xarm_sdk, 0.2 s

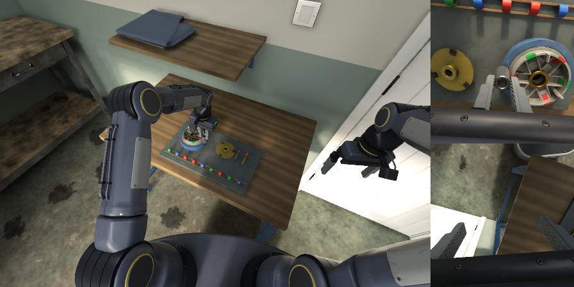R 368 -357 261, 0 0 -100, 0 100 0, 110. L 604 110 92, 0 0 -100, 37 93 0, 22. Base. Camera 47 6 784, 60 6 -80, 10 -100 0
right.set_servo_cartesian([367.7, -356.9, 260.9, 180.0, -0.1, -180.0])
right.set_gripper_position(850)
left.set_servo_cartesian([604.2, 110.2, 92.1, -179.8, -0.2, 158.2])
left.set_gripper_position(173)
base.move(0.0, 0.0, 0.0)

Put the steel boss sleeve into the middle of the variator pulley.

right.set_servo_cartesian([367.4, -356.7, 261.2, 180.0, -0.1, -180.0])
left.set_servo_cartesian([606.1, 112.9, 114.7, -179.8, 0.0, 158.2])
left.set_gripper_position(107)
